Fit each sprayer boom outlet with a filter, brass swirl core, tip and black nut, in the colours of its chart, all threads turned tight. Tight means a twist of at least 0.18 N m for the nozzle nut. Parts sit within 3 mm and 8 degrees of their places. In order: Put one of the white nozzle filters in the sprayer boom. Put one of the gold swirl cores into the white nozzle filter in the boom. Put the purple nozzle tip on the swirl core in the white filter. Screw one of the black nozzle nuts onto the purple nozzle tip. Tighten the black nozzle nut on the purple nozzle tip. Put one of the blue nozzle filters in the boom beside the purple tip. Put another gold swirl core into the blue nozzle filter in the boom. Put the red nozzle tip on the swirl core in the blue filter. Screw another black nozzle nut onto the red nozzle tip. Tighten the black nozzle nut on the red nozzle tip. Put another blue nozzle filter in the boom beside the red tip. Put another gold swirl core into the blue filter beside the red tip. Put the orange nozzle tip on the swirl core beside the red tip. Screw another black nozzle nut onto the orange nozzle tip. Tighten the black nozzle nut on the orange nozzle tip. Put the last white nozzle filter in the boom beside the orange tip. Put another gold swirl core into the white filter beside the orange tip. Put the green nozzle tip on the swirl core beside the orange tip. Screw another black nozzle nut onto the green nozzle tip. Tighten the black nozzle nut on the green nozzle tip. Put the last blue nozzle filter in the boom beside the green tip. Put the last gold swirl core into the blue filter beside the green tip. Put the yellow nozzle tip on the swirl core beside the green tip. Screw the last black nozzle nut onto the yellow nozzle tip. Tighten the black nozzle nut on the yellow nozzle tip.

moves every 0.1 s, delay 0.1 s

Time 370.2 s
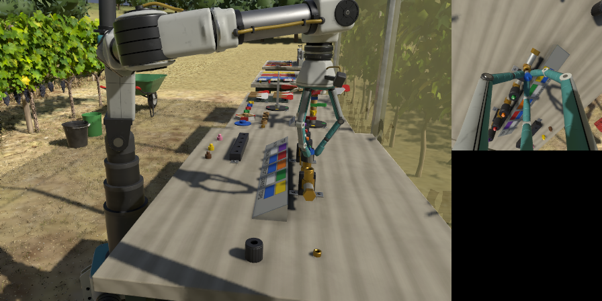C518 R549564443500600499402500519014t500488699i514508699m488507699e463502418

hold
R499500502
R498502502
R497504503
R497505502
R498506502
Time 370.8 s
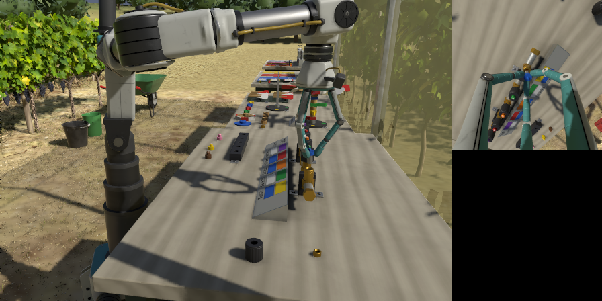C518 R549565443500600499402500519014t500488699i514508699m488507699e463503418

R498506501
R499506501501500500500
R499506501i493495498
R499506501
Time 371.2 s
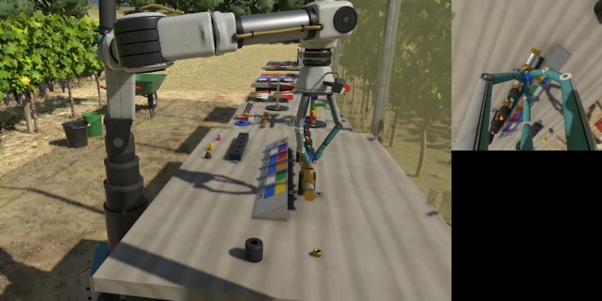C518 R548567444500600499402500519014t500488699i514508699m488507699e463503418

R499506501
R499506501
R499506501
R499506500
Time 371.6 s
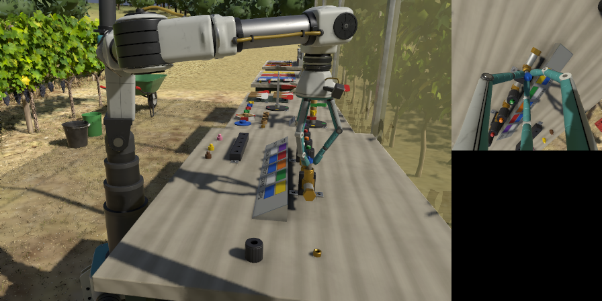C518 R548570444500600500402500519014t500488699i514507699m489507699e463504418

R499506500
R499506500i492497497
R500506501
hold
